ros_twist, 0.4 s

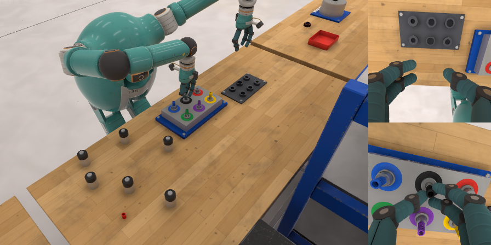R 379 71 949, -8 6 -100, -29 95 8, 2, tips 0 -11 144, 12 12 146, -12 5 144. L 419 374 1071, -1 0 -100, 3 -100 0, 40, tips 0 29 145, 12 -28 147, -12 -27 146. Base. Camera 1052 -603 1700, -52 50 -70, 71 71 -2

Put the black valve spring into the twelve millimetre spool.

right_twist: {linear: {x: 0.000, y: 0.000, z: -0.005}, angular: {x: 0.00, y: 0.00, z: 0.00}}
right_gripper: {position: 0.000}
right_thumb: {thumb_x: 0.000, thumb_y: 0.000, thumb_z: 0.000}
right_index: {index_x: 0.000, index_y: 0.000, index_z: 0.000}
right_middle: {middle_x: 0.000, middle_y: 0.000, middle_z: 0.000}
left_twist: {linear: {x: 0.000, y: 0.000, z: 0.000}, angular: {x: 0.00, y: 0.00, z: 0.00}}
left_gripper: {position: 0.040}
left_thumb: {thumb_x: 0.000, thumb_y: 0.000, thumb_z: 0.000}
left_index: {index_x: 0.000, index_y: 0.000, index_z: 0.000}
left_middle: {middle_x: 0.000, middle_y: 0.000, middle_z: 0.000}
cmd_vel: {linear: {x: 0.000, y: 0.000}, angular: {z: 0.000}}
